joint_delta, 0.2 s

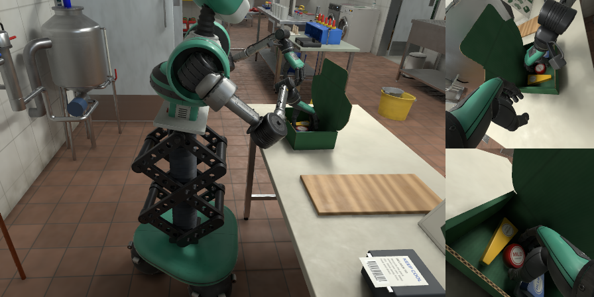R joints 60 7 -72 96 15 -89 55, 486 100 812, 5 -13 -99, 96 28 1, 63, tips 15 8 125, 21 85 125, 4 86 125, -13 86 121, -28 88 109. L joints 26 58 3 119 80 -91 -16, 442 288 954, -5 6 -100, -68 73 8, 33, tips 15 -23 124, 21 -71 125, 4 -71 125, -13 -72 122, -28 -74 109. Torso joints 215. Base. Camera 146 -1168 1402, -1 87 -49, 100 2 3

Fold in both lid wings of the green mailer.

R533499519533534452494500t500499500i500500500m500500500r500500500 L501500500500500500500499t500500500i500501500m500500500r500500500l500500500 B500500500
